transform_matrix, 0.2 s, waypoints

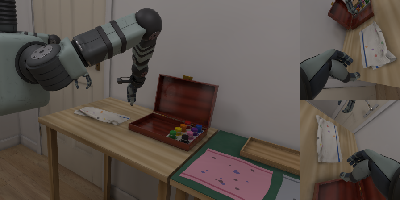R 536 -94 119, 1 0 -100, 61 79 0, 36, tips 13 15 104, 18 64 105, 3 64 105, -11 64 102. L 519 245 121, 1 -1 -100, -69 73 -1, 36, tips 13 -15 104, 18 -63 105, 4 -64 105, -10 -64 102. Base. Camera -276 -797 470, 77 56 -30, 61 -79 8
right matrix: -0.790 0.613 0.008 0.536 0.613 0.790 -0.004 -0.094 -0.009 0.002 -1.000 0.119; gripper: 0.036; thumb: 0.013 0.015 0.104; index: 0.018 0.064 0.105; middle: 0.003 0.064 0.105; ring: -0.011 0.064 0.102
left matrix: -0.725 -0.688 0.007 0.519 -0.689 0.725 -0.005 0.245 -0.001 -0.008 -1.000 0.121; gripper: 0.036; thumb: 0.013 -0.015 0.104; index: 0.018 -0.063 0.105; middle: 0.004 -0.064 0.105; ring: -0.010 -0.064 0.102
base: 0.000 0.000 0.000

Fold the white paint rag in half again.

right matrix: -0.734 0.679 0.019 0.530 0.679 0.734 -0.005 -0.088 -0.017 0.009 -1.000 0.115; ring: -0.011 0.063 0.102
left matrix: -0.656 -0.755 0.006 0.512 -0.755 0.656 -0.005 0.237 0.000 -0.008 -1.000 0.116; index: 0.018 -0.064 0.105; middle: 0.003 -0.064 0.105
